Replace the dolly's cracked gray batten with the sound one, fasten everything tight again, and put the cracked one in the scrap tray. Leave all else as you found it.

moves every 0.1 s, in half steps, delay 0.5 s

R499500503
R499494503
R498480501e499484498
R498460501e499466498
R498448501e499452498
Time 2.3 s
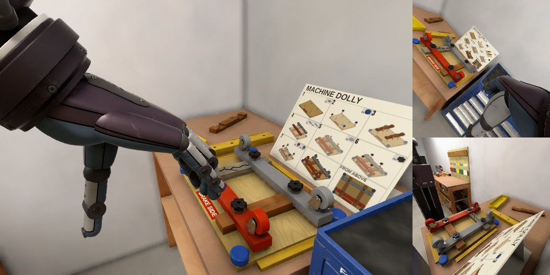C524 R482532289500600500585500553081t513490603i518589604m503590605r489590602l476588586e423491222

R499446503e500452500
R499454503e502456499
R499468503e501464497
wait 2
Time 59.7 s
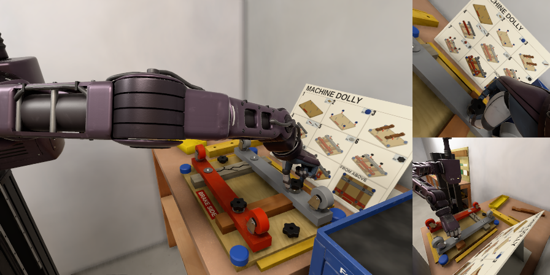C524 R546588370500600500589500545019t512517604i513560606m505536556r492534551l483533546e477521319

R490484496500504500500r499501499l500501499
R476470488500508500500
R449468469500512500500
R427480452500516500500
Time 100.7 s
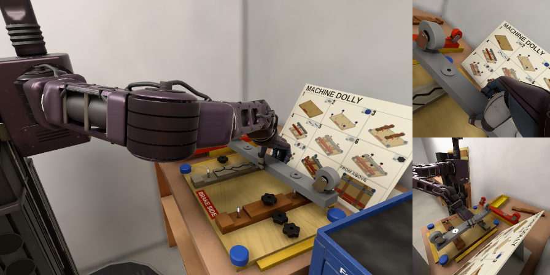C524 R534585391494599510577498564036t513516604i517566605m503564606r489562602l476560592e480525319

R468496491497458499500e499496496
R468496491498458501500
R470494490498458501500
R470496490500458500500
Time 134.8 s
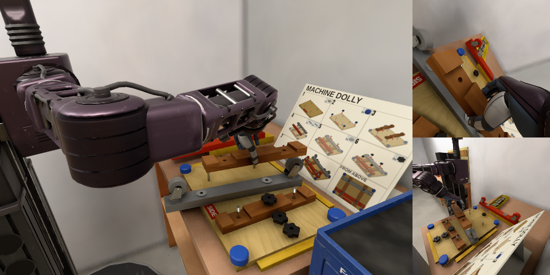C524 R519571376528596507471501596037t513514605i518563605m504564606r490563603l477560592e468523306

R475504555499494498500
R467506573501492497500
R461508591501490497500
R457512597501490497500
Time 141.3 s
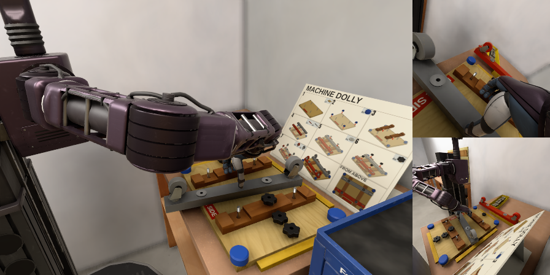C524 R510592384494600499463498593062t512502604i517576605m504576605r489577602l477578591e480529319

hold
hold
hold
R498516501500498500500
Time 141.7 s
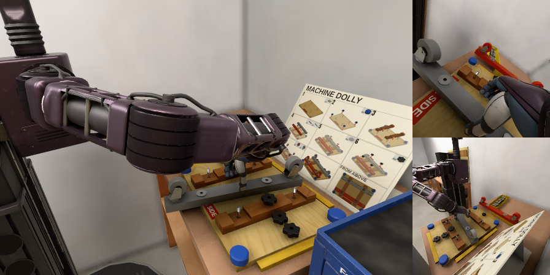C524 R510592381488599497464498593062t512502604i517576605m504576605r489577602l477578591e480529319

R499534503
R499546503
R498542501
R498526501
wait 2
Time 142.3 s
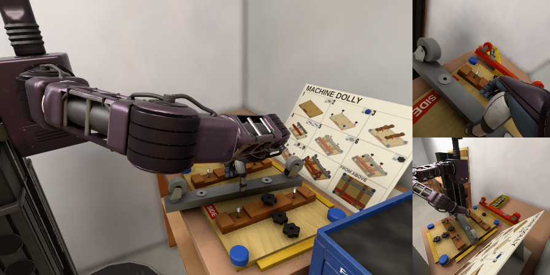C524 R510592381488599497464498593062t512502604i517576605m504576605r489577602l477578591e480529319

hold
Rt500505500i500494500m500495500r500496500l500495501
hold
Rt500505500i500494500m500495500r500496500l500494501
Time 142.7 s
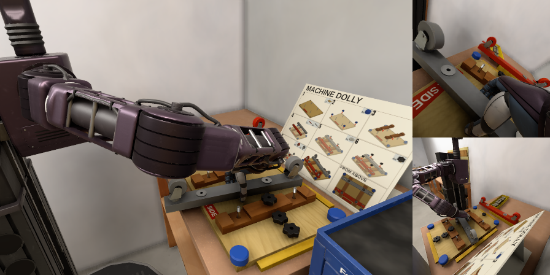C524 R510600381488599497463498593062t512502604i517576605m504576605r489577602l477578591e481533321

Rt500505500i500495500m499495500r500496500l500495500
Ri500494500m499495500r500495500l500495500
Rt500504500i500495500m500495500r500495500l500496500
Rt500504500i501500500m500495500r500495500l500496500
Rt500504500i500501500m500495500r500495500l500496500
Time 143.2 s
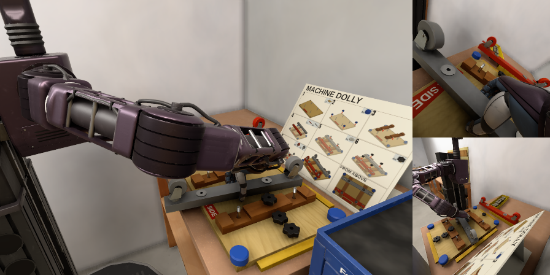C524 R510600381488599497463498593053t513506604i517571605m504572605r489574602l477573592e481533321

Rt500504500m500495500r500495500l500496500
Rt500504500m500499500r500495500l500496500
Rt500507499i500496500m500497499l500499500
Rt502524494i500487498m500492498r500496499
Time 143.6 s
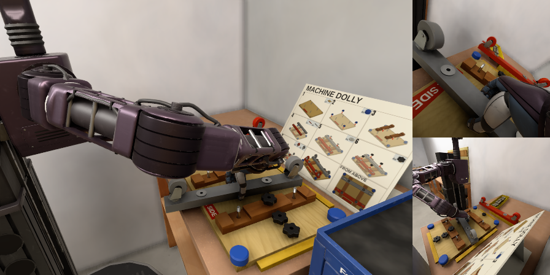C524 R510600381488599497463498593044t513511604i517567605m503567605r489568602l477567592e481533321

Rt504538486i500479496m500488497r500494498
Rt504541483i499477495m501486496r501493498
R496498501t504541482i499476494m501484496l499498500
R496496501t504541481i500475493m501484495l499497500
R496490501i500476494
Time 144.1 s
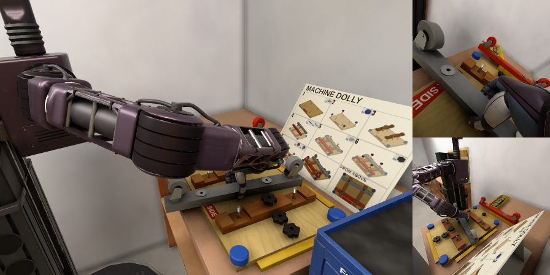C524 R510600381488599497463498593039t513514604i518567605m503565605r489563603l477562592e481533321

R498484501l500497500
R498476501
R498470501
R499464503
R499466503
R496476501t502541481i500475493r500494499l501499500
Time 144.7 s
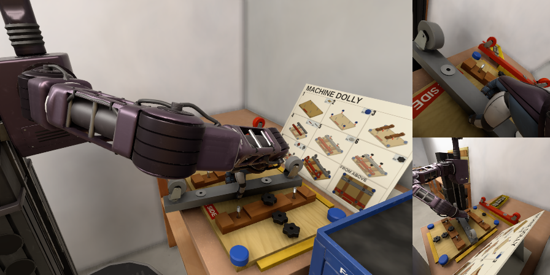C524 R510600381488599497463498593036t514516604i518566605m504564605r490562602l476561592e481533321

R496486501
Re499492498
hold
hold
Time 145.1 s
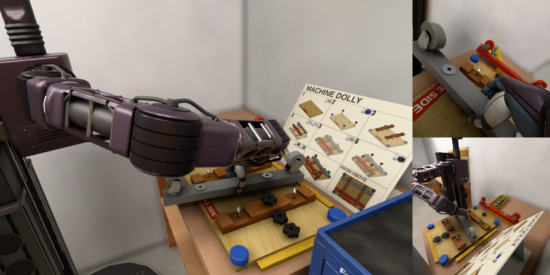C524 R510595381488599497463498593036t515516604i517566605m503564605r490562602l477560592e480531320

hold
R498480501
R501464502500502500500
R506456504500508500500t501541481
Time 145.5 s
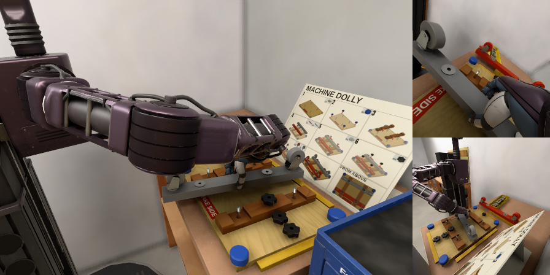C524 R510593381488599497463498593036t514516605i518566605m504564605r490562602l477560592e480530319

R510464504500518500500
R516476507500526500500
R518484508500534500500
R523490510500538500500
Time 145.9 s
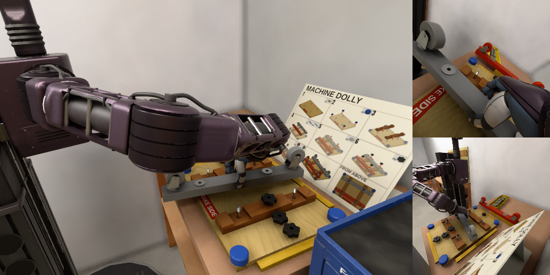C524 R510591381488599497463498593036t514516605i518566605m504564605r490562602l477560592e480529319

R525494509499540498500
R526496511499540498500
R523496510500540500500
R526496511500542500500e499492496
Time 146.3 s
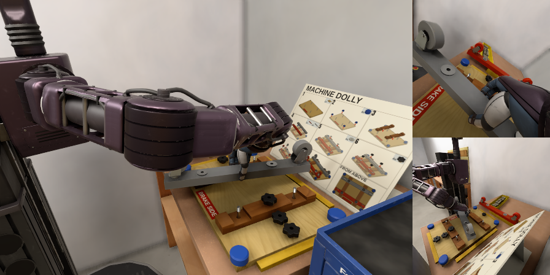C524 R513586382488599499475498597036t514516604i518566605m504564605r490562602l477560592e479527318

R526496511500542500500e499490498
R526494511499542498500
R524494512499540498500
R525496509499540498500
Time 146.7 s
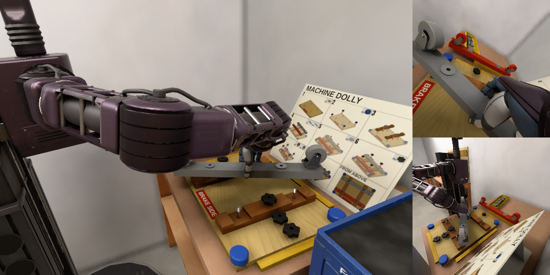C524 R518585384488599501501499600036t514516604i518566605m504564605r490562602l477560592e478527316

R526496511502542499500
R526496511500542500500
R524496512500542500500
R525496509500542500500
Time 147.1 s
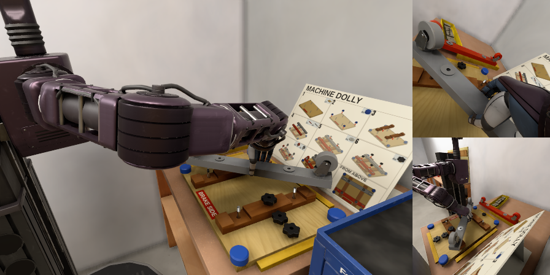C524 R522585386488599504525499597036t514516604i518566605m504564605r489562602l477560592e478526316

R523496510500542500500t501542481l502498499
R523496508500540500500
R519496510499540498500
R516498509499536498500l500499500
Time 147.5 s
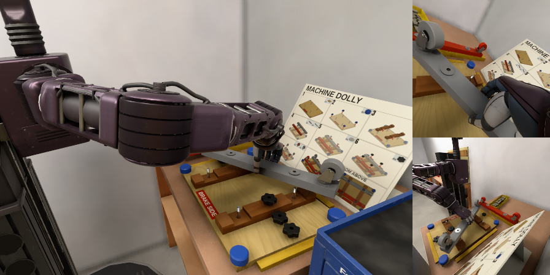C524 R529585388490599507553499585036t514516604i518566605m504564605r489562602l477560592e479525317

R514498507500532500500
R516504507500524500500
R514508507500516500500
R509506507500508500500e509494512
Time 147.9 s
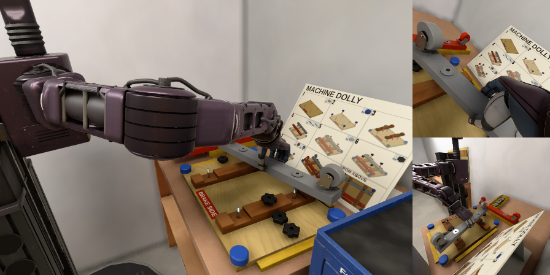C524 R534585389492599509573499568036t513516605i518566605m504564605r489562602l478560591e480524318

R503500503500504500500e504494505
R498496501e503494501
Re499500498
hold
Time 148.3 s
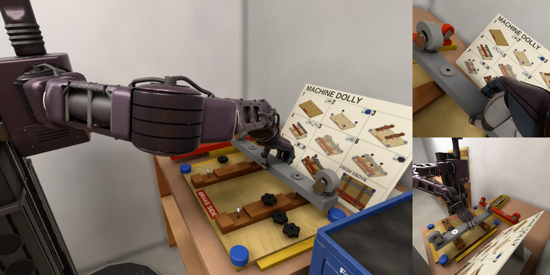C524 R537586391494599511585499553036t513516605i518566605m504564605r489562602l477561592e482524321

hold
hold
hold
hold
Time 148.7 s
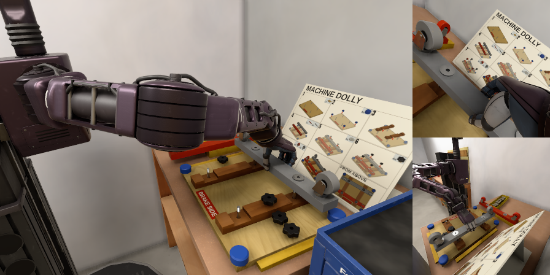C524 R538587391494599511586499551036t513516605i518566605m504564605r489562602l477561592e483524323

hold
R496494501
hold
hold
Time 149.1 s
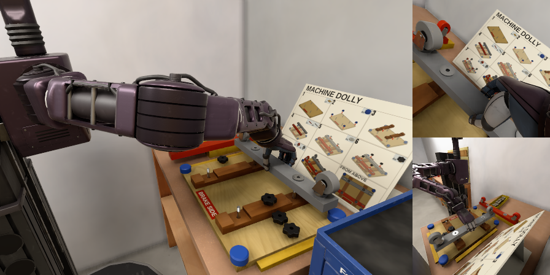C524 R538588391494599511586499551036t513516605i518566605m504564605r489562602l477561592e483524323

R494498500500502500500
R492500501502504499500
R492504501
R496504501
R498506501500500500500
R498506501
R496506501
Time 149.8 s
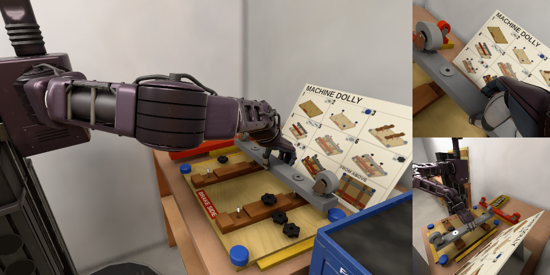C524 R538587391494599511586499550036t513516605i518566605m504564605r489562602l477561592e483524323

R496506501
hold
hold
hold
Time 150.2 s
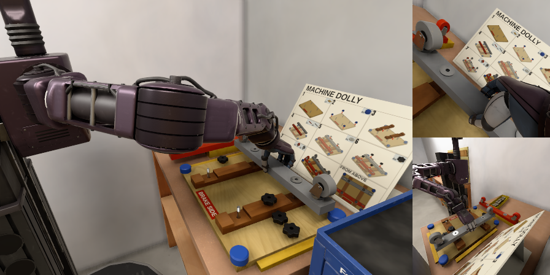C524 R538589391495599512587499549036t513516605i518566605m504564605r489562602l477561592e483524322

R499498503498502501500
R501502502
R499504503499502503500
R497502499t503542481i499476494r501493499l499498500
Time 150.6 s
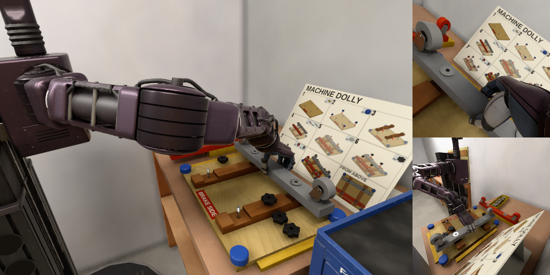C524 R538591391494599512587499549036t513516605i518566605m504564605r489562602l477561592e483525323

R495500498
R493500499499500498500
R494500502
R498500505
R500500504
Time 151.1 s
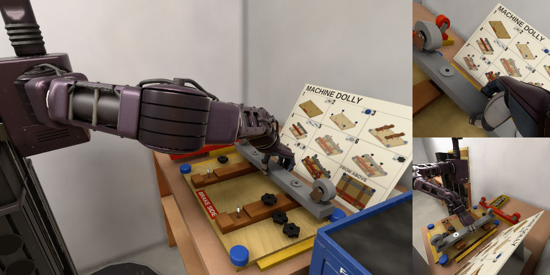C524 R538592392494599511588500548036t512516605i518565605m504564605r489562602l477561592e483525324

R500500504l501497500
R497500503
R494500502
R494502502
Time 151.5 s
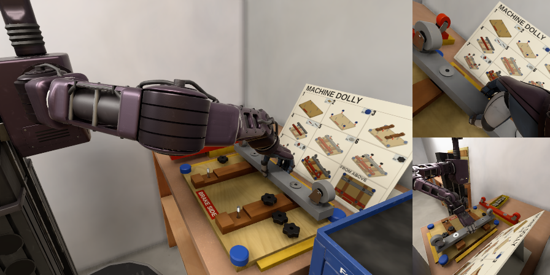C524 R537593391494599511588500548036t512516605i518565605m504564605r490563603l476561592e483526324

R494502502
R497502503
R497500503
R500500504
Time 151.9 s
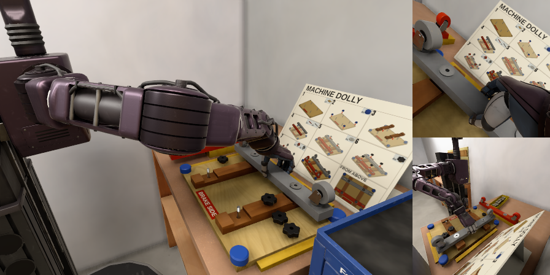C524 R538594392494599511588500548036t512516605i518565605m504564605r490562603l477561592e484526324

R501498504
R496498501
R491496499
R496498500
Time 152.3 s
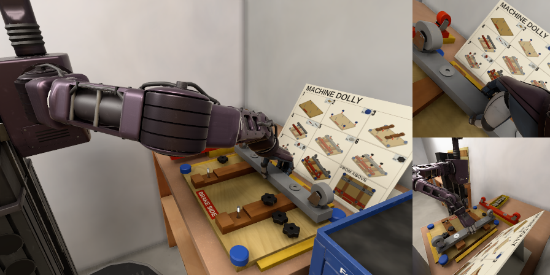C524 R537595392494599511588500548036t512516605i518565605m504564605r490562603l477560592e484526324

R503500501
R500500500t504542480
R495502498
R495502498
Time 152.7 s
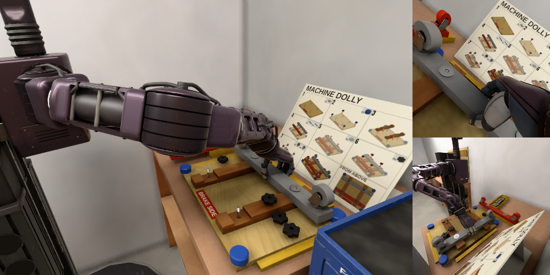C524 R538595392494599511588500548036t512516605i518565605m504564605r490562603l477560592e484527325

R497504499
hold
hold
hold
